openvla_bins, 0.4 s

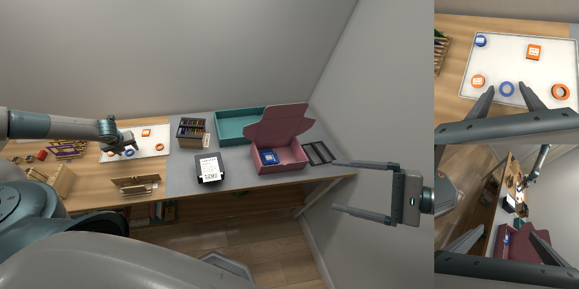R 362 124 533, -72 -3 69, -10 -98 -15, 128. L -443 29 879, -16 30 94, 91 -33 26, 70. Base. Head 21 51. Camera 735, 0 -62 -78

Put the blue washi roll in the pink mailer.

128 128 128 128 128 128 255 128 129 129 128 128 128 139 128 128 128 128 128
